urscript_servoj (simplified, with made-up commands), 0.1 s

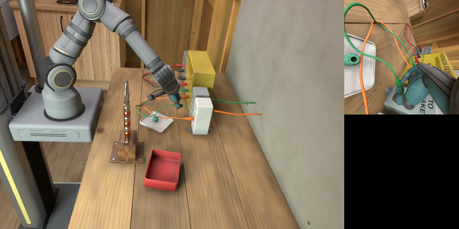R joints -33 30 -50 113 79 58 -160, 506 26 61, 46 -9 -88, 5 100 -8, 4, tips 15 26 90, 15 48 92, 6 38 53. Torso joints 518. Base. Camera 375 -840 644, 10 81 -58, 99 -6 8
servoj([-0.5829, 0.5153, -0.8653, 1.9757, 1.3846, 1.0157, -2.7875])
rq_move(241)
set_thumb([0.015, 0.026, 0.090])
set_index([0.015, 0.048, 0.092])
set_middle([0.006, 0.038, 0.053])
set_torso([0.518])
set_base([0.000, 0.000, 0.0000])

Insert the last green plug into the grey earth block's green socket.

servoj([-0.4780, 0.6268, -0.7902, 1.8800, 1.4518, 1.1293, -2.8183])
rq_move(254)
set_thumb([0.017, 0.036, 0.086])
set_index([0.017, 0.039, 0.087])
set_base([0.000, 0.000, -0.0004])
